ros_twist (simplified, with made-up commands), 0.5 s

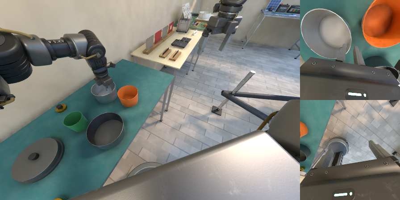R 493 -430 348, 0 0 -100, 0 -100 0, 110. L 624 97 112, 6 4 -100, -86 -50 -7, 22. Base. Camera 123 -23 558, 61 -18 -77, -29 -96 0

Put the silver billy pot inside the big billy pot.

right_twist: {linear: {x: 0.000, y: 0.000, z: 0.000}, angular: {x: 0.00, y: 0.00, z: 0.00}}
right_gripper: {position: 0.110}
left_twist: {linear: {x: 0.000, y: 0.000, z: -0.030}, angular: {x: 0.00, y: 0.00, z: 0.00}}
left_gripper: {position: 0.022}
cmd_vel: {linear: {x: 0.000, y: 0.000}, angular: {z: 0.000}}
